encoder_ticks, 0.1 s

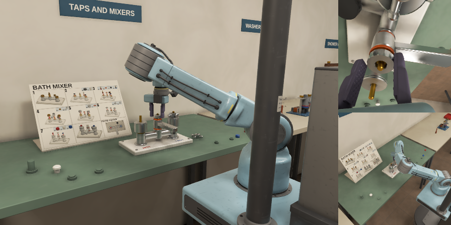R joints -50 63 -85 102 35 96 163, 560 34 141, 0 0 -100, -88 -48 0, 42. Torso joints 531. Base. Camera -381 664 397, 80 -57 -21, -58 -82 1
1479,2764,1083,3214,2452,3136,3908,42,531,0,0,2048

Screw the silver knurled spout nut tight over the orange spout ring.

1498,2719,1138,3207,2438,3071,3726,42,533,0,0,2048
